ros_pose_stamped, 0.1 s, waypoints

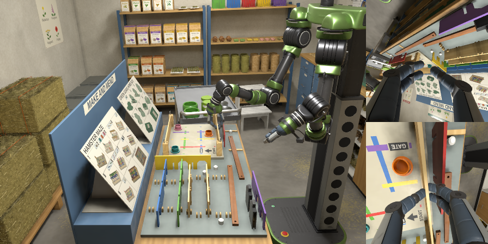R 570 5 970, -15 1 -99, -99 4 15, 0, tips 0 -9 144, 12 7 146, -12 7 146. L 405 468 1118, 46 -50 -73, 67 74 -8, 13, tips 0 15 146, 12 -14 146, -12 -15 147. Base. Camera 743 1593 1710, 2 -91 -40, -100 0 -4
right_pose: {position: {x: 0.5704, y: 0.0048, z: 0.9699}, orientation: {x: 0.689, y: -0.721, z: -0.058, w: 0.051}}
right_gripper: {position: 0.0000}
right_thumb: {thumb_x: 0.0000, thumb_y: -0.0089, thumb_z: 0.1440}
right_index: {index_x: 0.0115, index_y: 0.0072, index_z: 0.1457}
right_middle: {middle_x: -0.0115, middle_y: 0.0073, middle_z: 0.1457}
left_pose: {position: {x: 0.4054, y: 0.4680, z: 1.1183}, orientation: {x: 0.323, y: 0.872, z: -0.165, w: 0.327}}
left_gripper: {position: 0.0125}
left_thumb: {thumb_x: 0.0000, thumb_y: 0.0152, thumb_z: 0.1455}
left_index: {index_x: 0.0115, index_y: -0.0143, index_z: 0.1464}
left_middle: {middle_x: -0.0115, middle_y: -0.0145, middle_z: 0.1467}
base: {forward: 0.0000, left: 0.0000, turn_left: 0.000}

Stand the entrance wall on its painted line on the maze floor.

right_pose: {position: {x: 0.5684, y: 0.0048, z: 0.9659}, orientation: {x: 0.689, y: -0.721, z: -0.060, w: 0.052}}
right_thumb: {thumb_x: 0.0000, thumb_y: -0.0079, thumb_z: 0.1440}
right_index: {index_x: 0.0115, index_y: 0.0062, index_z: 0.1456}
right_middle: {middle_x: -0.0115, middle_y: 0.0063, middle_z: 0.1457}
left_pose: {position: {x: 0.4056, y: 0.4684, z: 1.1181}, orientation: {x: 0.323, y: 0.872, z: -0.166, w: 0.327}}
left_gripper: {position: 0.0131}
left_thumb: {thumb_x: 0.0000, thumb_y: 0.0151, thumb_z: 0.1453}
left_index: {index_x: 0.0115, index_y: -0.0153, index_z: 0.1468}
left_middle: {middle_x: -0.0115, middle_y: -0.0149, middle_z: 0.1469}
base: {forward: 0.0000, left: 0.0002, turn_left: 0.000}
